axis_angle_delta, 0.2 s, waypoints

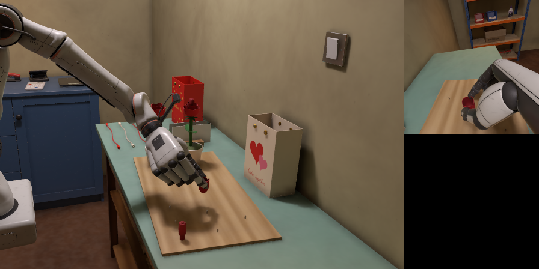R 635 -229 109, 64 -23 -73, -34 -94 0, 12, tips 21 42 176, 22 89 178, 10 62 93, -14 58 83, -30 58 75. Camera 193 -1156 611, 40 85 -33, 91 -42 4

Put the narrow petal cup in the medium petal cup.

position: -0.4 3.7 3.2; rotation: 0.00 0.01 1.00 3.0; gripper: 0.0; thumb: 0.1 1.0 -0.2; index: 0.1 -1.0 -0.3; middle: 0.0 0.1 -0.3; ring: -0.1 0.1 -0.3; little: 0.0 0.1 -0.1
